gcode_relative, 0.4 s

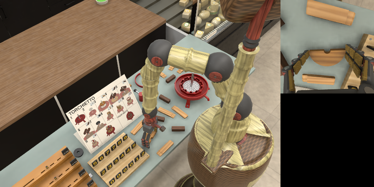R 381 197 19, 0 0 -100, -34 94 0, 107. Base. Camera -259 725 1415, 52 -39 -76, -65 -76 -5

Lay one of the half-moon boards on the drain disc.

G91 G1 X4.5 Y-7.6 Z21.5 A-0.1 B0.0 C-0.5 S97.5
